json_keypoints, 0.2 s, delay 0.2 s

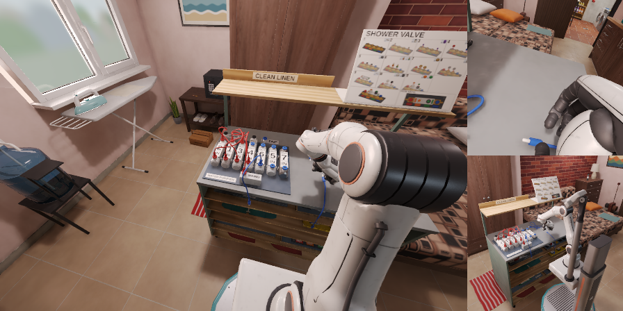R 637 -160 922, 31 -8 -95, -17 -98 2, 13, tips 24 42 154, 24 91 156, 9 62 105, -14 57 93, -30 55 84. Base. Head 14 43. Camera 22 175 1541, 71 17 -69, 23 -97 0
{"arm": {"points": [599.3, -150.7, 1035.5, 639.8, -143.5, 921.5, 634.0, -176.3, 922.2], "thumb": [24.4, 41.8, 153.9], "index": [24.5, 91.2, 156.0], "middle": [9.1, 61.6, 104.7], "ring": [-14.2, 57.0, 92.8], "little": [-30.3, 55.5, 83.7]}, "base": [0.0, 0.0, 0.000], "head": [0.236, 0.757]}

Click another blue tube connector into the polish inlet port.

{"arm": {"points": [603.0, -172.7, 1001.2, 632.1, -158.4, 884.8, 633.1, -186.2, 885.0], "thumb": [24.5, 43.8, 154.3], "index": [24.6, 88.1, 156.5], "middle": [9.0, 62.5, 105.0], "ring": [-14.2, 57.3, 94.2], "little": [-29.5, 55.7, 84.2]}, "base": [-0.1, -0.1, 0.000]}
